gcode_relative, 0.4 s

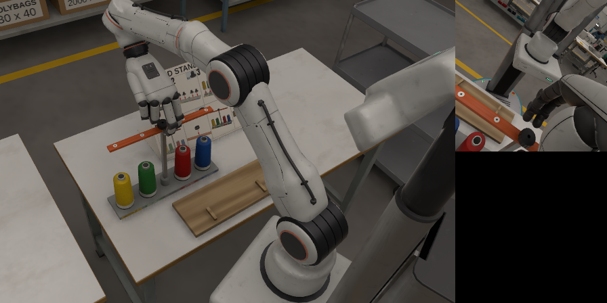R 570 -108 1058, -5 2 -100, -95 31 5, 50, tips 21 30 176, 34 101 178, 9 102 178, -14 58 89, -31 56 80. Base. Camera -16 523 1890, 34 -58 -74, -81 -58 8

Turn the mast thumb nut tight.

G91 G1 X0.2 Y-0.5 Z17.8 A0.0 B0.2 C3.1 S50.6
M100 (ring) 0.1 0.5 2.7
M100 (little) -0.7 0.3 2.5
